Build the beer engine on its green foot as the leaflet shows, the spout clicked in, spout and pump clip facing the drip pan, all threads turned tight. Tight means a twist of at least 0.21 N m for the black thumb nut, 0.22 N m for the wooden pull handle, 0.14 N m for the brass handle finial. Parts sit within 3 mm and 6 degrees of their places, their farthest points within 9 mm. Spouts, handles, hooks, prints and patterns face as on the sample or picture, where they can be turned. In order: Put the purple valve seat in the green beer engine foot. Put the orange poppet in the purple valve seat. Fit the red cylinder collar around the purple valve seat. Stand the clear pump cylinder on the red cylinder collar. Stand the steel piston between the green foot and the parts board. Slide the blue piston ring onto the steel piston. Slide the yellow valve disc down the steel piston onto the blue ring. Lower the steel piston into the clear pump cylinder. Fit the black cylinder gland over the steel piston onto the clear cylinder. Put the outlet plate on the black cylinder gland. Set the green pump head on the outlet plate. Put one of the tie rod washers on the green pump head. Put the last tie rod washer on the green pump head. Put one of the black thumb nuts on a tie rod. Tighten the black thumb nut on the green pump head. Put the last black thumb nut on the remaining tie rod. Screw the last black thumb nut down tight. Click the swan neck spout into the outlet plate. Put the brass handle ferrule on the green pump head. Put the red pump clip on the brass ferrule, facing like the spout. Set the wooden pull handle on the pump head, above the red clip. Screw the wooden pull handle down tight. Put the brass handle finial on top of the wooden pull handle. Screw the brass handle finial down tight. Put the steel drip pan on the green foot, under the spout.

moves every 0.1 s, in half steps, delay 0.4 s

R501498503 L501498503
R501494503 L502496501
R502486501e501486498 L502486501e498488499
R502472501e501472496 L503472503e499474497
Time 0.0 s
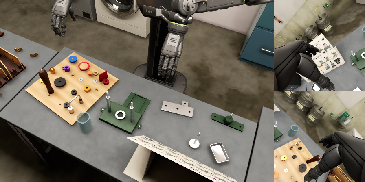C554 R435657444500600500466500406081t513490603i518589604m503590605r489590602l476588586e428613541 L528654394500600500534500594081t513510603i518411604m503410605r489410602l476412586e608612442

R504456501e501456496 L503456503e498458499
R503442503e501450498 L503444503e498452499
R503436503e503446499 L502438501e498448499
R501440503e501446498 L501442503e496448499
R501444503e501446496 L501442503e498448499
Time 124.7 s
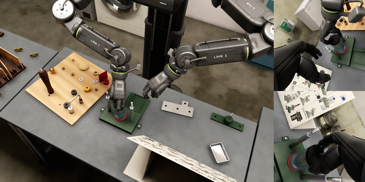C554 R487712391486599498506499400048t512508604i520568605m505569605r492536547l482535543e432653460 L522690388500600500591500540050t513492604i520429605m505429605r492466556l482467550e616630404

Rt499500500i500499500m500499500
Rt500499500i500501500m500501500
Rt500499500i500502500m500502500
Rt500499500i500503500m500502500
Rt500498500i500503500m500503500
Rt501492500i500509500m500508500r500500502l500500501
Rt501492500i500509500r500499503l500499504
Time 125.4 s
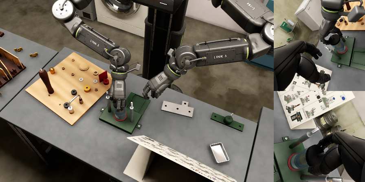C554 R487713391487599499506500400052t512506604i520570605m505571605r492536547l482535543e432653460 L522690388500600500591500540050t513492604i520429605m505429605r492466556l482467550e616630404

Rt500495500i500506500m501505500r500498506
Rt500499500i500501500r500500504l500499502
R497488503t500501500r500500502l500500501 L504504506500496500500t500505500i500495500m500495500
R494470504r500500502l500500501e490480497 L512516510500490500500t500510500i500491500m500490500
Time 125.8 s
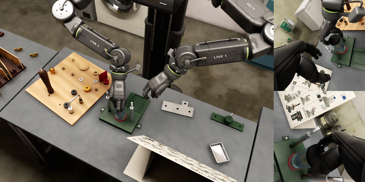C554 R487713391487599499506500400064t513501604i520577605m505577605r492536548l482535544e432653460 L522690388500600500591500540050t513492604i520429605m505429605r492466556l482467550e616630404

R482444509t500506500i500495500m500495500r500499503l501499503e477466501 L524534516498482499500i500492500
R464420514501502498500t500506500e458454512 L537550522498472499500
R445416520499504497500t500506500i500495500m500495500e447454527 L548562526500462500500
R433432527499504496500t500506500i500495500m500495500e443458541 L554570530500458500500
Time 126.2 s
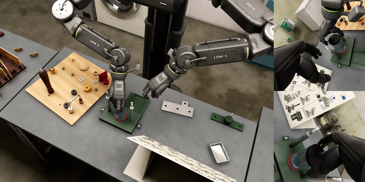C554 R486712391487599499506500400069t513498604i520580605m506580605r492535552l481534547e432653460 L522691388500600500591500542055t513494604i520426605m505427605r492466556l482467550e616630404

R425470533501506496500t500503500i500499500m500499500 L555572530500456500500
R418516535501506496500t500509500i500496500m500496500r500500499l500501499 L555574530498456499500
R416554540502508494500t500502500i500499500m500499500r499500500l500500501 L555574530500456500500
R415574549500508494500t500509500i500495500m500495500r500500499l500500499 L555574530500456500500
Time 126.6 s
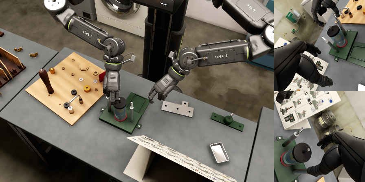C554 R479699394488599499505499400055t513505604i520573605m505573605r492534555l482532550e423645464 L530701392500600500580500560069t513502604i520420605m505420605r492466556l482467550e621635408

R421582557500510494500t500497500i500499500m500499500r500500501l500500501 L555574530500456500500
R428584567501510492500 L555572530498456499500e502530513
R445584575501512492500m500502500 L555572530498458499500
R467584584499512491500i500501500m500501500e485528573 L554572528498458499500
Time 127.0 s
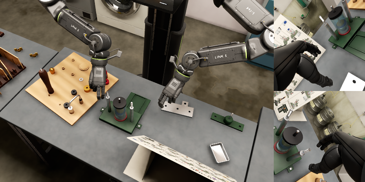C554 R466703399491600500501500400048t513511604i520571605m505571605r491534555l482533550e416645472 L538713396500600500565500576069t513502604i520420605m505420605r492466556l482467550e623639412

R490574579499512491500 L546568525500464500500
R505558564500510494500 L536560520501472498500
R509536543 L523544514501484498500
R507518523501504498500 L513526506
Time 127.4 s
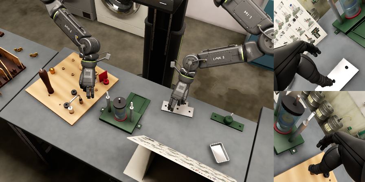C554 R455717410496600500495500400049t513508604i520570605m505570605r492534556l482533550e411650487 L548726401500600500543501590069t513502604i520420605m505420605r492466556l482467550e624644415

L506510502500496500500
R501502503
L499498502
hold
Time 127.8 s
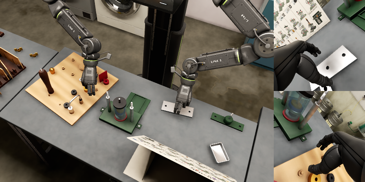C554 R455727421499600500489500401050t513508604i520570605m505570605r492534556l482533550e411655496 L554736404500600500528500596069t513502604i520420605m505420605r492466556l482467550e623650417

hold
hold
L497498501
R502498501
hold
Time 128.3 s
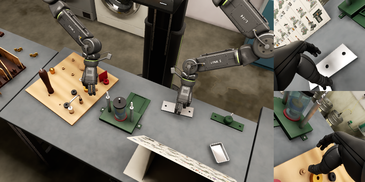C554 R455728421500600500488500401050t513508604i520570605m505570605r492534556l482533550e411655496 L554736404500600500527500596069t513502604i520420605m505420605r492466556l482467550e623650417

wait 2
L499516502
L499532502
L499538502
L502530501
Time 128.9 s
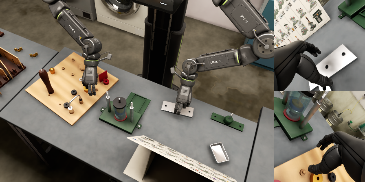C554 R455727420500600500488500401050t513508604i520570605m505570605r492534556l482533550e411655496 L554736404500600500527500596069t513502604i520420605m505420605r492466556l482467550e623650417

L501518503
hold
hold
Lt500497500i500503500m500503500
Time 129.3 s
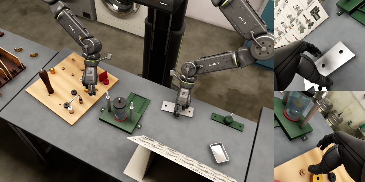C554 R455727420500600500488500401050t513508604i520570605m505570605r492534556l482533550e411655496 L554741404500600500527500596069t513502604i520420605m505420605r492466556l482467550e622653417

Lt500495500i500505500m500505500
Lt500495500i500505500
Lt500495500i500505500m500505500
Lt500495500i500505500m500505500
Lt500495500i500505500m500505500
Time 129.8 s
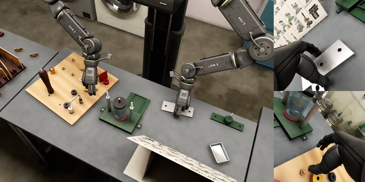C554 R455727421500600500488500401050t513508604i520570605m505570605r492534556l482533550e411655496 L554743404500600500527500596068t513501604i520421605m505419605r492466556l482467550e621654417

Lt500495500i500505500m500505500
Lt500495500i500499500m500505500
Lt500501500i500499500m500505500
Lt500499500i500501500m500501500
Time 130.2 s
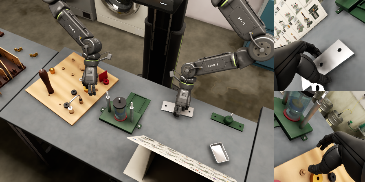C554 R455727420500600500488500401050t513508604i520570605m505570605r492534556l482533550e411655496 L554743404500600500527500596055t513494604i520428605m505426605r492466556l482467550e621654417

Lt500490500i500506500m500504500r500500499l500500499
Lt501480498i499510500m500508499r500500497l500500498
L500498500t501476496i499512499m500511498
L500490500r500500497l501500498
L496478499t502477496i499513499m500512498l501499498
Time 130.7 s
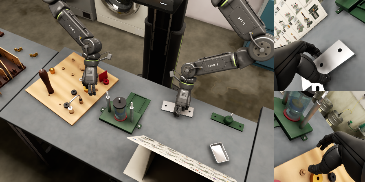C554 R455727420500600500488500401050t513508604i520570605m505570605r492534556l482533550e411655496 L554743404500600500527500596052t513493604i520429605m505429605r492466556l482467550e621654417

L484456499500502500500r500500498
L468436496500504500500r500500498l500500498e497478484
L444420492500506500500e483482474
L424412488500506500500r500500498l500500498
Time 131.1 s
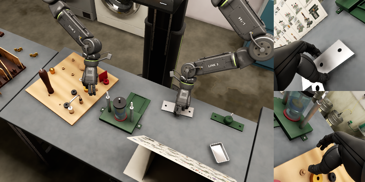C554 R455727420500600500488500401050t513508604i520570605m505570605r492534556l482533550e411655496 L554741404500600500527500596048t513490605i520430606m505430605r492466552l483467547e621654417

L410412486500508500500
L408410485500508500500
L406412485500508500500r500499499l500499499
L408412485500508500500e427486445
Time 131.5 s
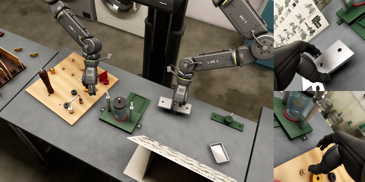C554 R455727420500600500488500401050t513508604i520570605m505570605r492534556l482533550e411655496 L546729402500600500530500596048t513491605i520430606m505430605r492467550l482467545e619651414

L412418487499508502500e409444423
L418422486r499499499l500499499e401412416
L421424485498506499500e398402425
L417420484499506497500e399408442
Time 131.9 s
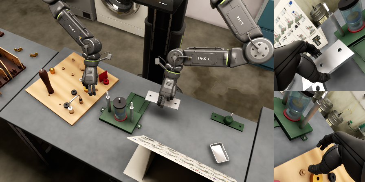C554 R455727420500600500488500401050t513508604i520570605m505570605r492534556l482533550e411655496 L530714399500600500534500594048t513491605i520430606m505430605r492466548l482466544e610651407

L406426485500508500500e396416456
L394442483500508500500t501476496r500499499e385416465
R501500503 L387464481500510500500e375418477
L385482480500510500500e375436490
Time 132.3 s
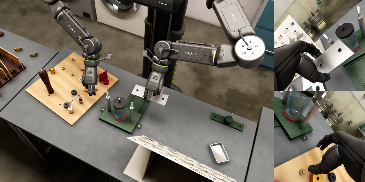C554 R455727420500600500488500401050t513508604i520570605m505570605r492534556l482533550e411655496 L515702396500600500537500593048t513491605i520430606m505430605r491465548l482465543e593636393

L402500484e399470499
L432518489499506502500e429500505
L464522495
L488516498
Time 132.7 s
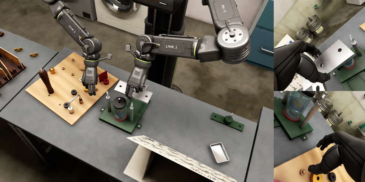C554 R455727420500600500488500401050t513508604i520570605m505570605r492534556l482533550e411655496 L499695393501600500542500591048t513491605i520430606m505430605r491464547l482465543e578626389

hold
hold
hold
hold
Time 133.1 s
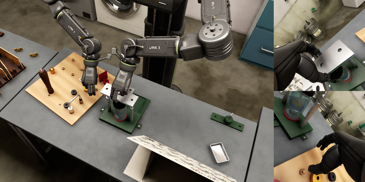C554 R455728421500600500488500401050t513508604i520570605m505570605r492534556l482533550e411655496 L487697391501600500545500589048t513491605i520430606m505430605r491464547l482465543e564622389

hold
hold
L504498501
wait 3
L502498501499500497500
L502500501
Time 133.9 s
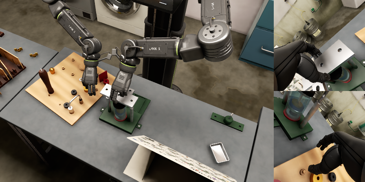C554 R455728421500600500488500401050t513508604i520570605m505570605r492534556l482533550e411655496 L487698391500600500545500589048t513491605i520430606m505430605r491464547l482465543e563623389

L501502503
L501504503
L501506503
L502508501
L502516501
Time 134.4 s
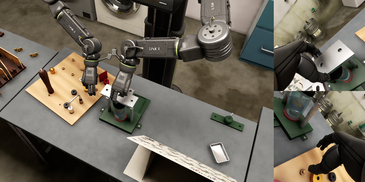C554 R455728421500600500488500401050t513508604i520570605m505570605r492534556l482533550e411655496 L487698391501600499545500589048t513491605i520430606m505430605r491464547l482465543e563623389

L501524503
L501534503
L501538503
L501536503
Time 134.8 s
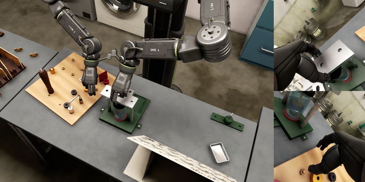C554 R455728421500600500488500401050t513508604i520570605m505570605r492534556l482533550e411655496 L487700391501600499545500589048t513491605i520430606m505430605r491464547l482465543e563624389

L502526501e491516503
L504516501e493508502
Le496502501
hold
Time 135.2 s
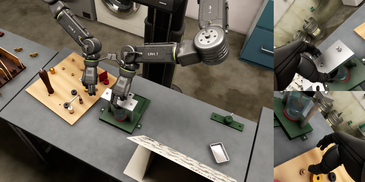C554 R455728421500600500488500401050t513508604i520570605m505570605r492534556l482533550e411655496 L487707391501600499545500589048t513491605i520430606m505430605r491464547l482465543e561629390

hold
Lt500488499i500506500m500506499
Lt501500500i500501500m500501500
Lt500501500i500499500m500499500
Lt500501500i500498500m500498500
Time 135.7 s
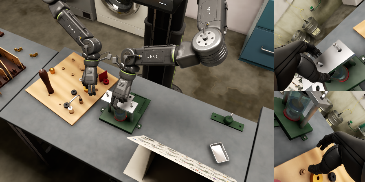C554 R455728421500600500488500401050t513508604i520570605m505570605r492534556l482533550e411655496 L487709391501600499545500589050t513492605i520430606m505430605r491464547l482465543e561630390

L501500503t500501500i500498500m500498500
Lt500502500i500497500m500497500
Lt500508500i500492500m500492500r500500502l500501502
Li500494500m500493500r500501503l501502503
Lt500505500m500496500r500502506l500502504
hold
L504486499r500500503
L509466499500502500500r500500502l501500501
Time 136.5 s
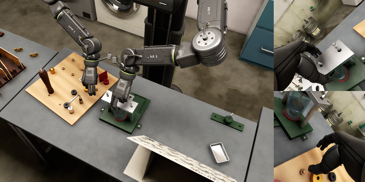C554 R455728421500600500488500401050t513508604i520570605m505570605r492534556l482533550e411655496 L487709391501600499545500589063t513498605i520423606m506423606r491464548l482466544e561630390

L530446493500512500500t500496500i500504500m500505500r500500503l501500503
L558434483500526500500t500491500i500508500e583444491
L586436475500538500500i500503500m500505500r500500501e617436495
L601448472500544500500t499497500i500503500m500505500e636442508
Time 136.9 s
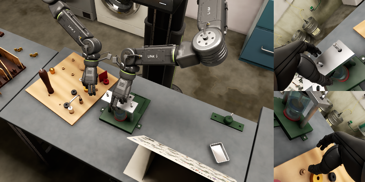C554 R455728421500600500488500401050t513508604i520570605m505570605r492534556l482533550e411655496 L487708391501600499545500589068t513501605i520421606m506421605r492466553l481467547e561630390

L607468473500546500500i500498500m500501500e639456519
L608490476500546500500t500496500i499502500m500502500e641480530
L605506479502546501500t500500499i500500499m500502500e640510542
L607518482502546501500t500499500i500502500e632526553
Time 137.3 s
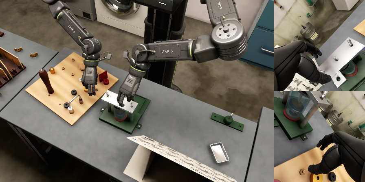C554 R455728421500600500489500401050t513508604i520570605m505570605r492534556l482533550e411655496 L497698388501600499558500581055t513494605i520427606m506426606r492466556l482467550e573622389

L607522482502548501500t500496500i500501500m500503500e622530560
L608524484500548500500t500499500i500502500m500500499e605520561
L607524488500548500500e590512560
L606524490498548499500m500499500e577514560
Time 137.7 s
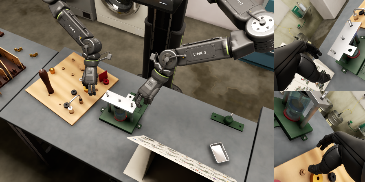C554 R455728421500600500489500401050t513508604i520570605m505570605r492534556l482533550e411655496 L515696383501600499578500562051t513492604i520428605m505429606r492466556l482467550e598617393

L606524492498548499500t500501500e566514557
L607522494500548500500
L606522498500548500500
L604520502500548500500
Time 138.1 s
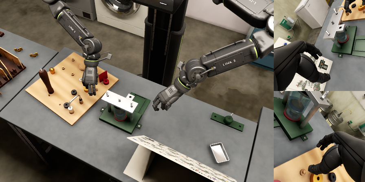C554 R455728421500600500489500401050t513508604i520570605m505570605r492534556l482533550e411655496 L536701380500600500594500534049t513491605i520429605m505430605r492466556l482467550e621622407

L604522504499548502500
L603522506500548500500
L604522508500550500500
L603522512500550500500
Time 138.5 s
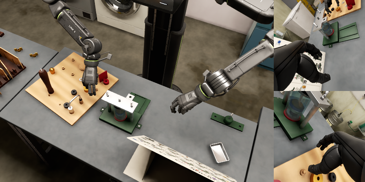C554 R456728420500600500489500401050t513508604i520570605m505570605r492534556l482533550e411655496 L553705379500600499599500511049t513492605i520430605m506429605r492466556l482467550e628623414

L605522514500548500500
L604524516500548500500
L605524519501548498500
L607524521501550498500
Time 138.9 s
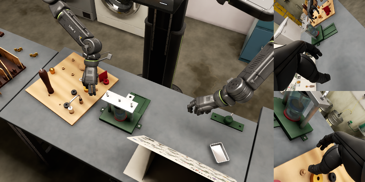C554 R456728420500600500489500401050t513508604i520570605m505570605r492534556l482533550e411655496 L573709380500600499598500479049t513492605i520430605m506429605r492466556l482467550e634625421

L605524525501548498500
L603524527501548498500
L591526525501542498500
L571532521501534496500
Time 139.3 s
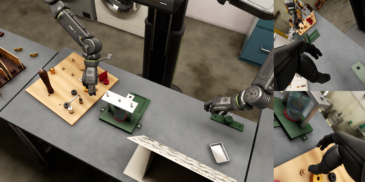C554 R456728420500600500488500401050t513508604i520570605m505570605r492534556l482533550e411655496 L589713382499600499590501456049t513492605i520430605m505429605r492466556l482467550e635625422

L545528517501524496500
L522518509
hold
hold
